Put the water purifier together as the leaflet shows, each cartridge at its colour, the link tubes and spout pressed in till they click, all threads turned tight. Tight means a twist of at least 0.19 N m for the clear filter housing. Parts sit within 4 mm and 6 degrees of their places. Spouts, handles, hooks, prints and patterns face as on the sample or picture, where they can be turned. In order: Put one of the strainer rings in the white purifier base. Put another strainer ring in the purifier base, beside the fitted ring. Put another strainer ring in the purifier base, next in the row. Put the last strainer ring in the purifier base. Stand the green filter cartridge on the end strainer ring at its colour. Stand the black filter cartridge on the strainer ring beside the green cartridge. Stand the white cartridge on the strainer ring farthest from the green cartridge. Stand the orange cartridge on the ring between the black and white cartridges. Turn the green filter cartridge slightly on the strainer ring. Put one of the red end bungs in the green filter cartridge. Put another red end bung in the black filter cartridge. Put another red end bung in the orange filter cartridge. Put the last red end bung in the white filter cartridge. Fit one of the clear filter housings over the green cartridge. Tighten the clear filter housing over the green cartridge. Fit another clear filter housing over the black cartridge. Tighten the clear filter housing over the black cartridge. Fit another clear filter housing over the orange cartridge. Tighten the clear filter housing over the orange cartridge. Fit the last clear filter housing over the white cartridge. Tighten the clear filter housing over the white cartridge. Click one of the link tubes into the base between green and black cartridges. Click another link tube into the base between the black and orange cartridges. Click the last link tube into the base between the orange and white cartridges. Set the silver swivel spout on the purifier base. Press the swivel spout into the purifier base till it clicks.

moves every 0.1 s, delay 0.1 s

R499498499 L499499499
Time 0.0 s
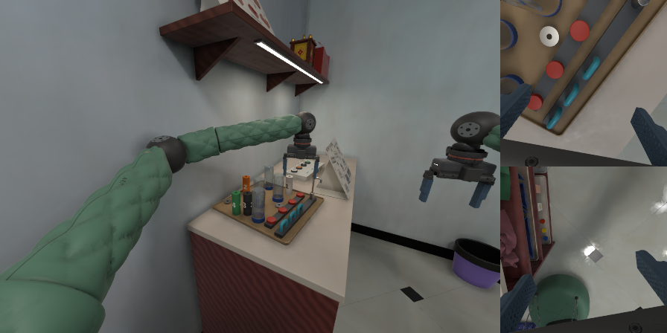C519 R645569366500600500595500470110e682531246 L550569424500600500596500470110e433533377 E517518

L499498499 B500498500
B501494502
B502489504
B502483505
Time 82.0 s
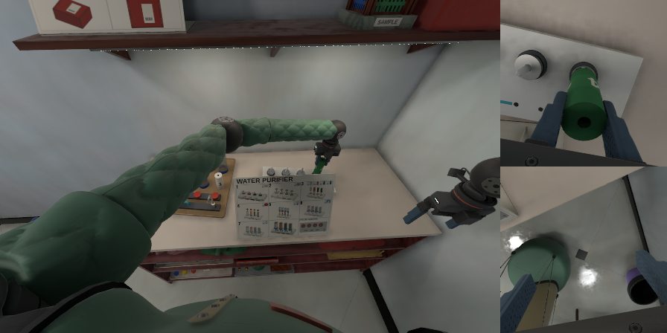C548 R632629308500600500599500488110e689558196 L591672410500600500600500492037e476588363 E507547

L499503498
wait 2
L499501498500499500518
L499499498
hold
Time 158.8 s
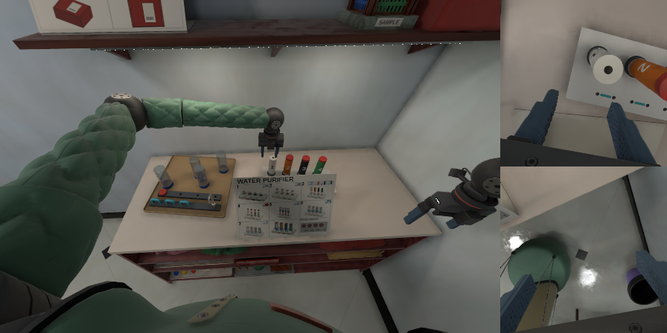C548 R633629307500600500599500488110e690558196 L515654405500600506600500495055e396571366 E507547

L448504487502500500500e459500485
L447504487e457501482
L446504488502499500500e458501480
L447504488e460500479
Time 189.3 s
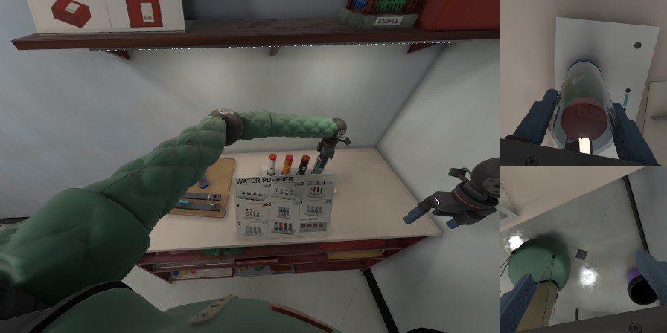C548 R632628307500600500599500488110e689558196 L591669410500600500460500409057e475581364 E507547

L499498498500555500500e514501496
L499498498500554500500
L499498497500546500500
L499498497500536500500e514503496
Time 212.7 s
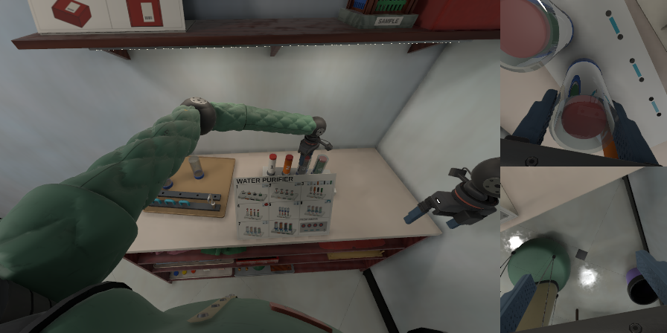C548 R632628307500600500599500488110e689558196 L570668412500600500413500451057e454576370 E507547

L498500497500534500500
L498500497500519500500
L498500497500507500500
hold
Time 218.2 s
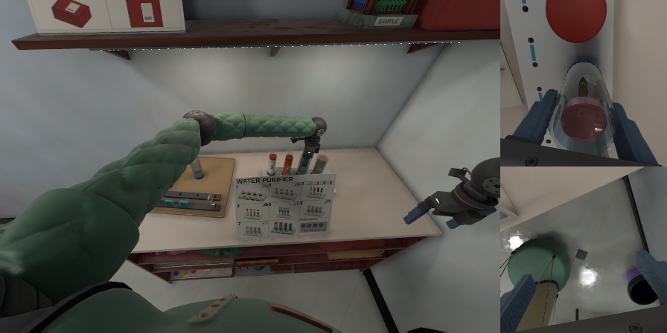C548 R632628307500600500599500488110e689558196 L570669411500600500535500594057e453585368 E507547

L498498498500508499500e508500499
L498498497500521499500
L498498497500535500500
L498498497500546499500e510498500
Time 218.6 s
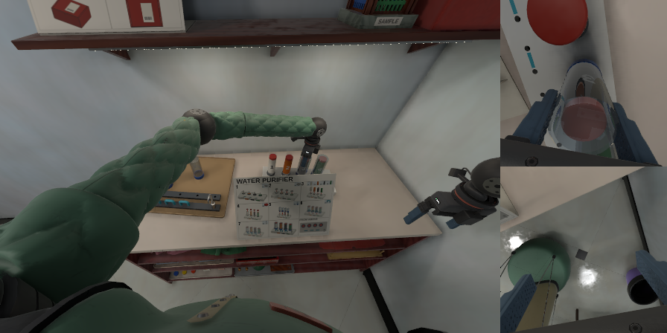C548 R632629307500600500599500488110e689558195 L570669411500600500560500580056e453584368 E507547

L498498497500554499500
L498498497500556500500e509498499
L497498497500556500500
L497498497500557500500e509498499
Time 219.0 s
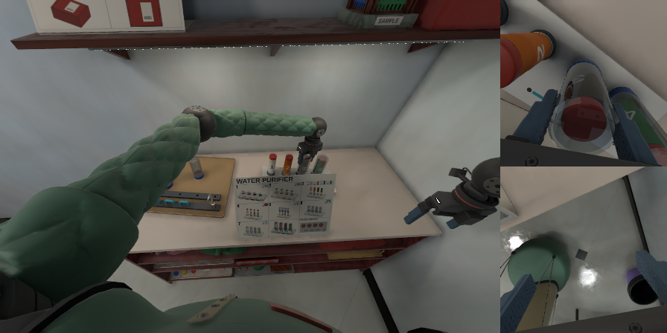C548 R632628307500600500599500488110e689558195 L570669411500600500599500513056e453581369 E507547

L497498497500556500500
L497498497500556500500e509499499
L497498497500556500500
L497498497499557500500e511498499
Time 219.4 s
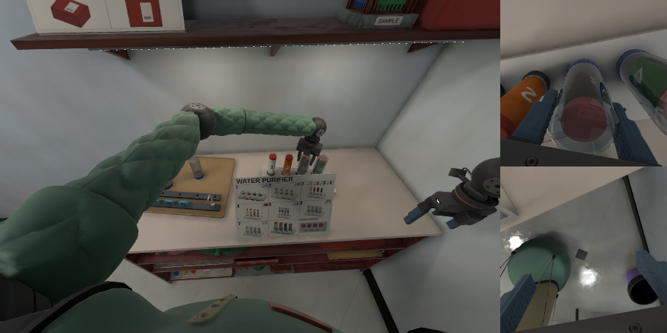C548 R631628307500600500599500488110e689558195 L569669411500600501577500436056e453579369 E507547

L497498498499556500500
L497498498500556500500
L497498498499557500500e510502498
L497498498500556500500
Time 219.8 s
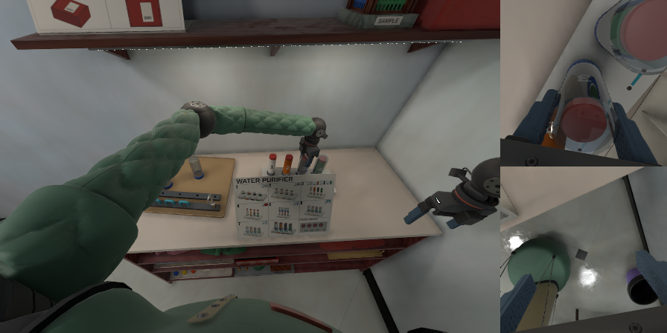C548 R631628307500600500599500488110e689558195 L569669411500600500505500400056e453578370 E507547

L497498498500556500500e512501499
L497498498500555500500
L497498498500555501500e511502498
L497498498500555501500
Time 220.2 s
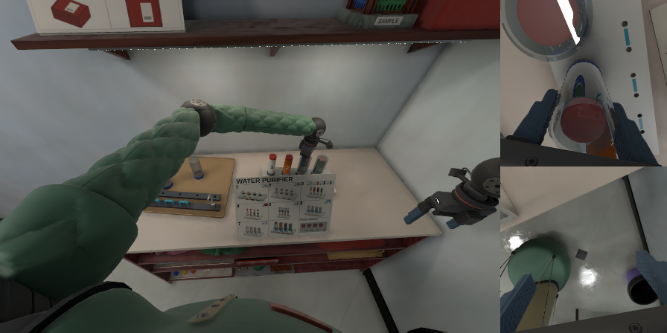C548 R631628307500600500599500488110e689558195 L569669411500600500430500429056e454577370 E507547

L497498498500549501500e512501498
L497498499500540501500
L497498499500525501500
L497498498500511501500
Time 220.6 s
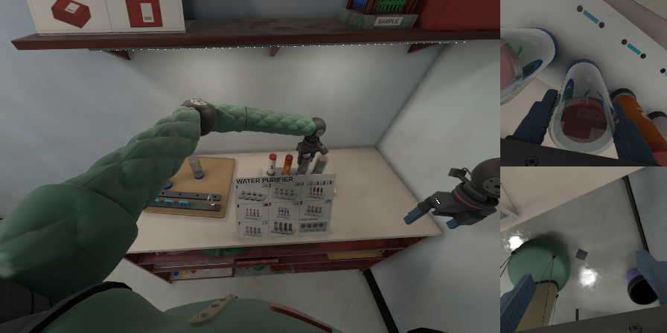C548 R632629307500600500599500488110e689558195 L570670411500600500402500479056e454576370 E507547

hold
hold
L499498499500500500500
hold
hold
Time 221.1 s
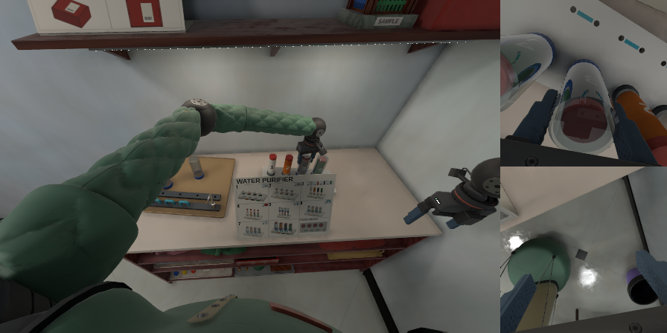C548 R632628307500600500599500488110e689558196 L570670411500600500402500481056e454577370 E507547

hold
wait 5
L499498499500500500512
hold
hold
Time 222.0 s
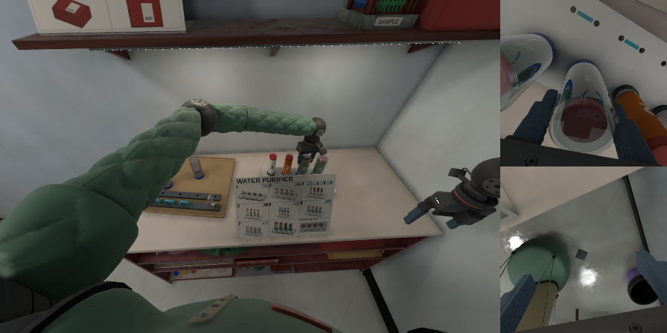C548 R632629307500600500599500488110e689558196 L570670411500600500402500481069e455577370 E507547

hold
L498499499500497500500
L497498499500485500500
L497498498500472500500
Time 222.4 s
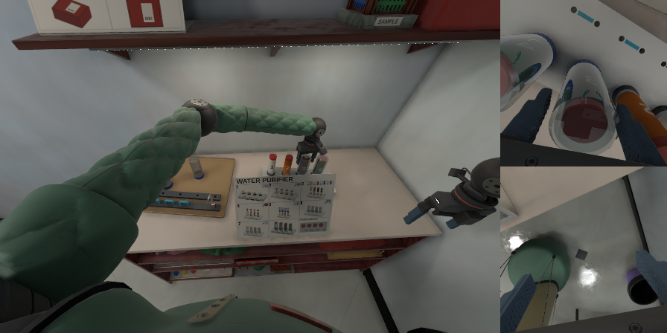C548 R632629307500600500599500488110e689558196 L570670411500600500403500476068e454577370 E507547

L497498498500458500500e508505498
L498499498500449500500
L498498499500445500500e509506498
L499499498500444500500
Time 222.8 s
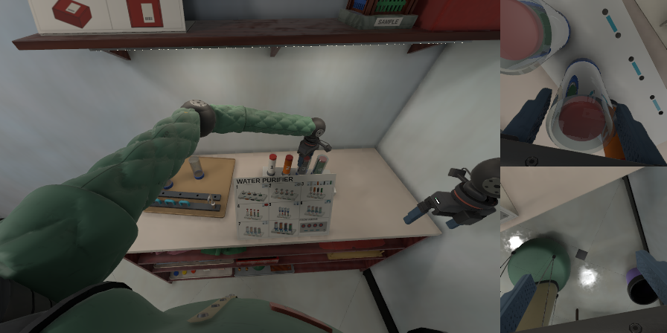C548 R632629307500600500599500488110e689558196 L569670411500600500436500423068e454578370 E507547

L499498498500444500500e510507498
L499499498500444500500
L499498499500444500500e509507497
L499498498500445500500
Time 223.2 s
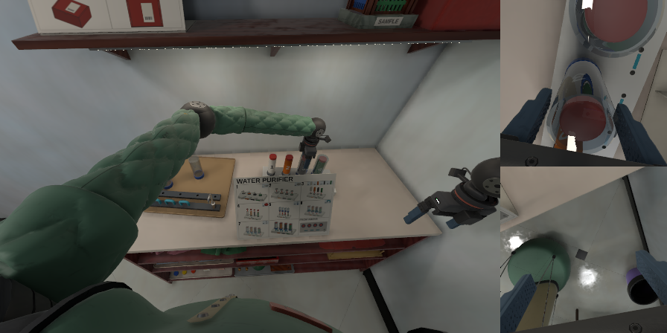C548 R632628307500600500599500488110e689558196 L569670411500600500515500401068e453579370 E507547

L499497498500445500500e508508497
L499499498500445500500
L500498499500445500500e510507497
L500498499500446500500
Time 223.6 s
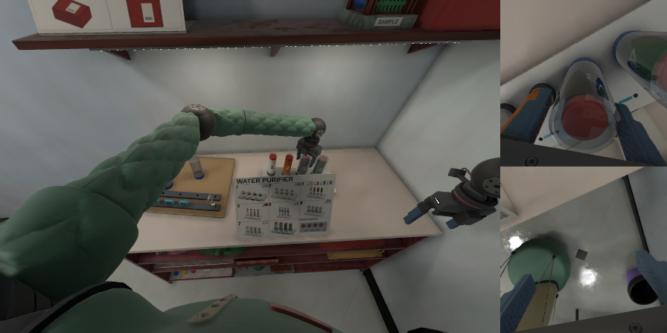C548 R632629307500600500599500488110e689558196 L569670411500600500583500444068e453581369 E507547

L500498499500445500500e509507497
L499499498500445500500
L499498499500444500500e510509497
L499499499500445500500
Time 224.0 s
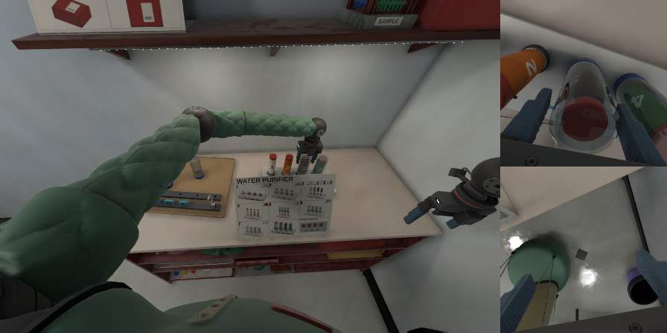C548 R632628307500600500599500488110e689558196 L570669411500600500597500523068e453583369 E507547

L500498500501446500500e509508496
L499499500501448500500
L499498499500457500500e509507497
L499499499500469500500
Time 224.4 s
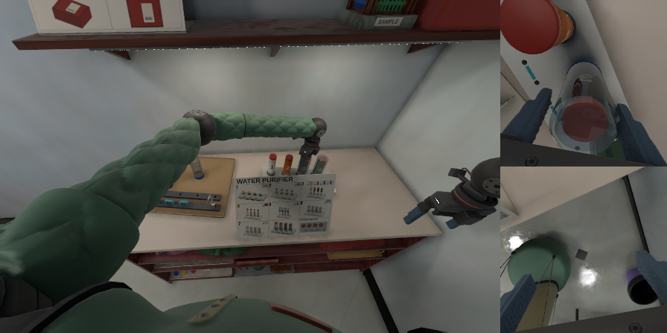C548 R632629307500600500599500488110e689558196 L570670411500600500553500585068e453586368 E507547

L500497500500485500500
L499498499
hold
hold
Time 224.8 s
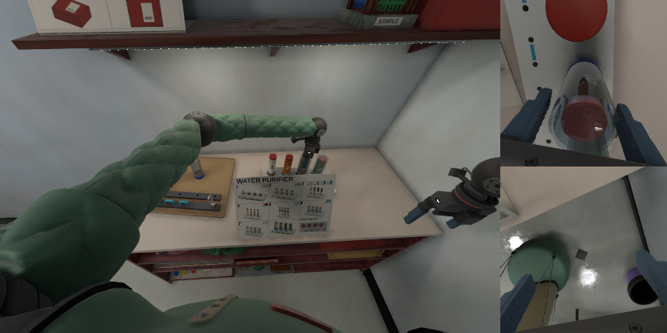C548 R632628307500600500599500488110e689558196 L570669411500600499535501594068e453586368 E507547

L499498499501500499474
hold
L499499499500500500500
L499499498
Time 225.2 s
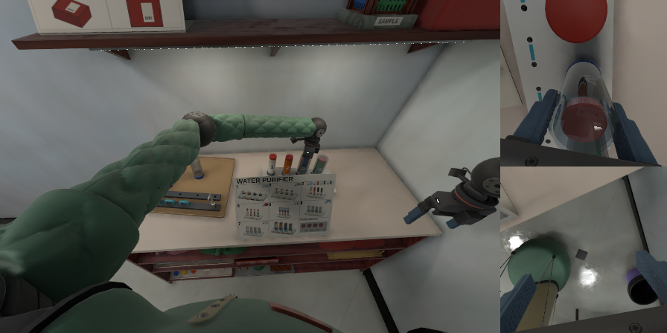C548 R632628307500600500599500488110e689558196 L570669411500600500535500594056e453586368 E507547

L499499498500504500500
L499499498500515500500
L498499498500527500500e511499499
L498499497500540500500
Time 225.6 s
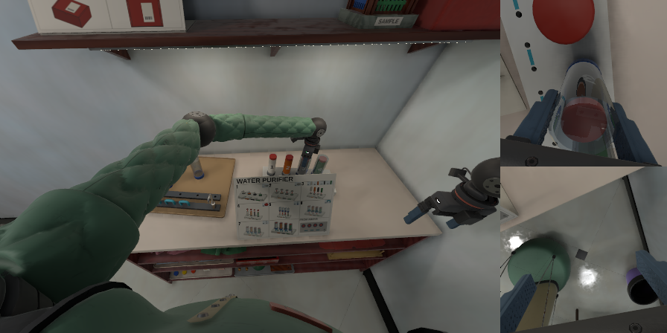C548 R632629307500600500599500488110e689558196 L570670411500600500553500585056e453586368 E507547

L498499497500549500500e511497500
L498499497500552500500
L498499497500553500500
L498500497500554500500e511498499
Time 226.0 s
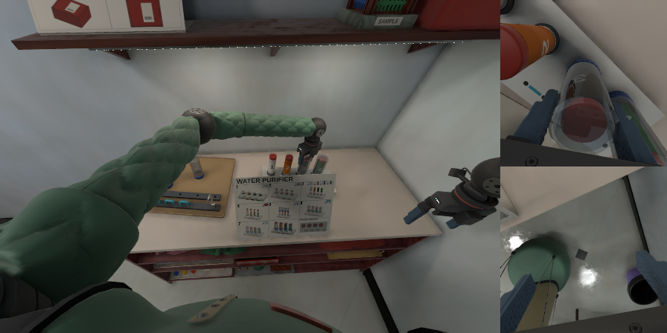C548 R632628307500600500599500488110e689558196 L570669411500600500597500526056e453584369 E507547

L498500498500554500500
L498500498500553500500
L497500498500554500500e510499499
L497500498500554500500
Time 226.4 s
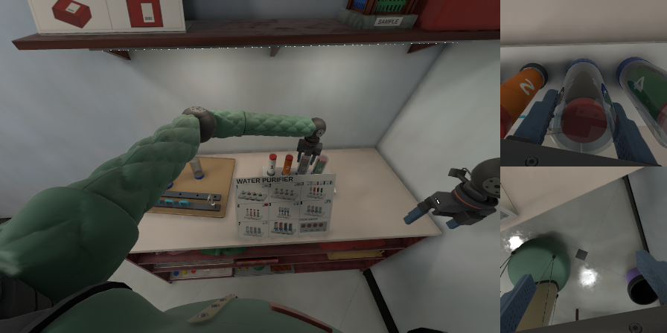C548 R632629307500600500599500488110e689558196 L570670411500600500586500450056e453581369 E507547

L497500498500553500500e510499499
L497500498500553500500
L497500498500553500500e509502498
L497500499500554500500
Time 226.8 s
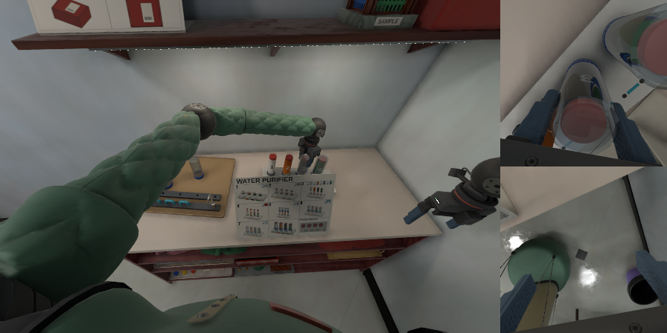C548 R632629307500600500599500488110e689558196 L569670411500600500526500403056e453580370 E507547

L498500499500554500500e510499498
L498501499500552500500
L498501499500554500500
L498501499500553500500e510502498
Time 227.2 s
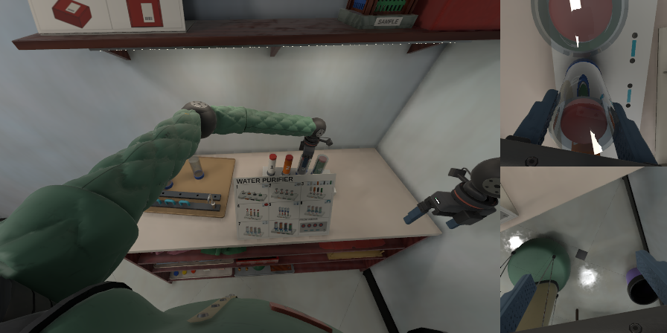C548 R632628307500600500599500488110e689558196 L570670412500600500450500414056e454579370 E507547

L498501499500551500500
L498501499500544500500
L498501499500536500500e510502498
L498501499500529500500
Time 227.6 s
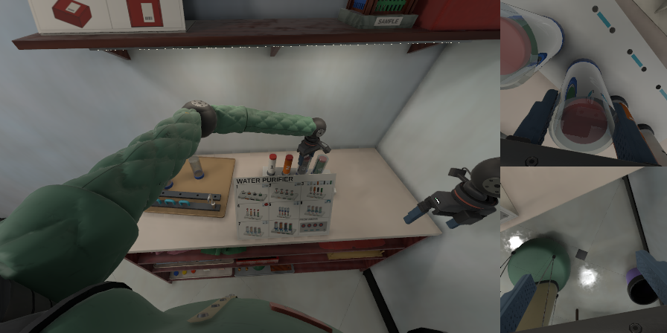C548 R632628307500600500599500488110e689558196 L570670412500600500408500462056e455577370 E507547

L498501499500521500500
L498501499500512500500
hold
hold
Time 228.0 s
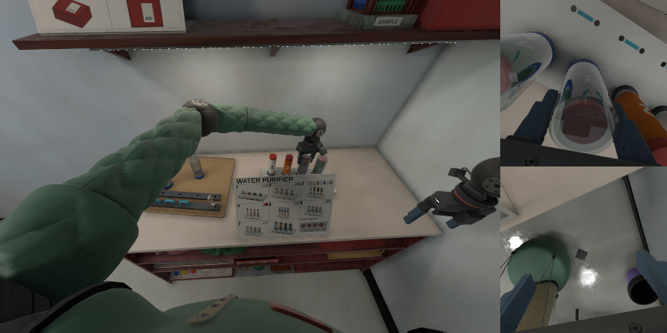C548 R632628308500600500599500488110e689558196 L570670412500600500402500480056e455577370 E507547

L498500499500502500516
L498499499
L498498499
hold
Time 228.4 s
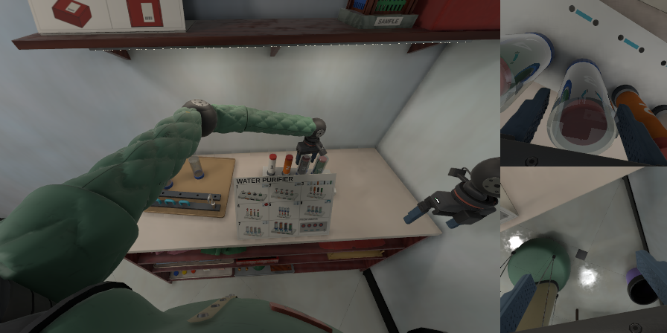C548 R632628307500600500599500488110e689558196 L570670412500600500402500481072e455577370 E507547

hold
hold
hold
hold
L499484499500499499500
